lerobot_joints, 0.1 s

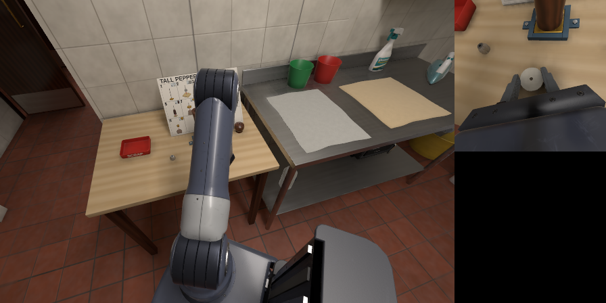R joints 76 56 106 116 35 22, 283 -428 17, 62 -35 -70, -50 -87 0, 45. Torso joints 522. Camera -32 79 745, 23 -62 -75, -93 -35 0
{"j1.pos": 76.2, "j2.pos": 56.3, "j3.pos": 106.2, "j4.pos": 116.2, "j5.pos": 35.1, "j6.pos": 22.4, "grip.pos": 41, "t1.pos": 521.8}

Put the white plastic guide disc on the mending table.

{"j1.pos": 76.1, "j2.pos": 56.5, "j3.pos": 106.2, "j4.pos": 116.9, "j5.pos": 34.7, "j6.pos": 21.7, "grip.pos": 32, "t1.pos": 521.6}
